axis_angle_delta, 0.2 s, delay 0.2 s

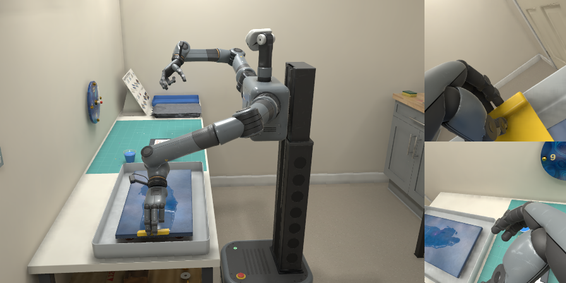R 457 -169 386, -32 72 -62, 94 17 -30, 78, tips 17 -1 123, 28 94 125, 6 94 125, -13 40 67. L 518 645 79, 0 34 -94, 3 -94 -34, 15, tips 17 -34 122, 25 -65 125, 6 -65 125, -14 -43 56. Base. Camera 396 1717 764, -6 -94 -34, -100 6 0

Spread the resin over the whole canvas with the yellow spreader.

right position: 0.0 0.0 0.0; gripper: 7.8; thumb: 0.0 0.0 0.1; index: 0.0 0.0 0.0; ring: 0.0 0.0 0.0
left position: 1.0 -6.2 -0.1; rotation: 0.03 0.01 -1.00 8.4; gripper: 0.0; thumb: 0.2 -1.6 -0.6; index: -0.1 1.0 -0.4; middle: 0.0 0.9 -0.3; ring: 0.0 0.0 0.0
